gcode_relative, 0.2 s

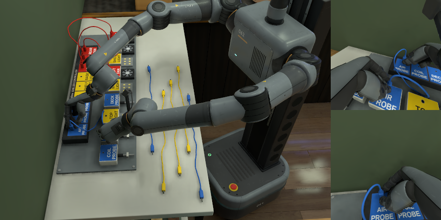R 818 -119 56, 40 44 -80, 70 -72 -5, 0, tips 18 38 123, 25 64 128, 6 40 116, -14 43 56. L 722 -32 61, 4 -61 -79, -97 -21 11, 0, tips 16 -42 122, 25 -62 127, 6 -42 119, -14 -43 56. Base. Camera 896 771 1040, -31 -60 -74, -89 46 0

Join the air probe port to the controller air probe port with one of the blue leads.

T1 G91 G1 X2.4 Y0.8 Z3.7 A0.0 B0.0 C0.0 S19.7
T1 M100 (thumb) 0.1 -4.1 0.6
T1 M100 (index) 0.2 2.0 -0.4
T1 M100 (middle) 0.0 13.0 4.7
T1 M100 (ring) 0.1 -1.6 5.8
